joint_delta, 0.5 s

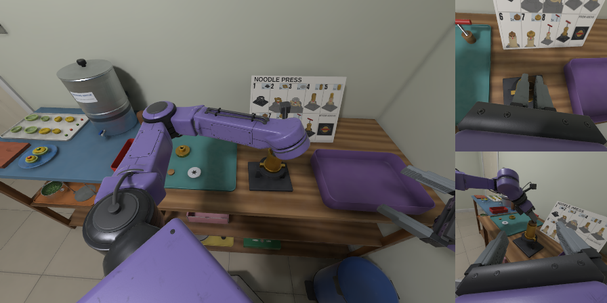R joints 138 53 32 112 53 -57 56, 481 -80 293, 6 100 -7, 94 -3 35, 94. L joints 86 52 101 125 3 127 46, 525 210 201, 62 30 -72, 43 -90 0, 14. Torso joints 658. Base. Camera 108 54 612, 49 46 -74, 69 -73 0

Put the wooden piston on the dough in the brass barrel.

L485502494502492486514494 B500500500
